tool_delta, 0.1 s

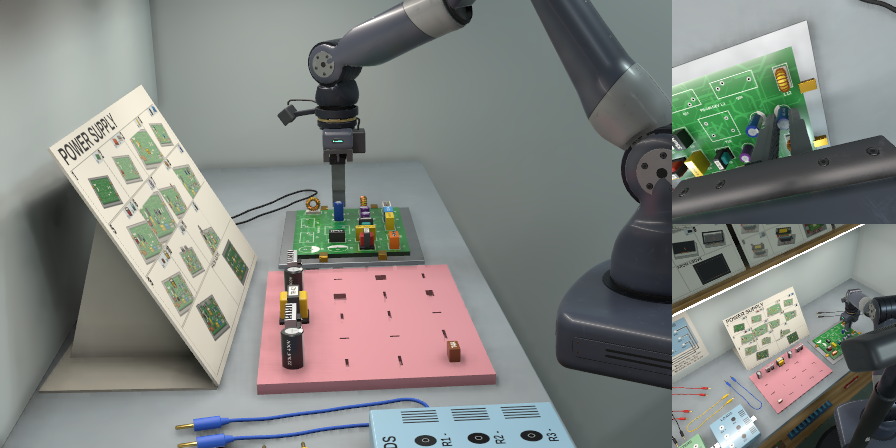R -8 409 1508, -1 100 -1, -1 1 100, 15. Camera 453, -1 29 96, 100 3 0

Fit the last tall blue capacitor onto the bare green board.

R500500500500500500510
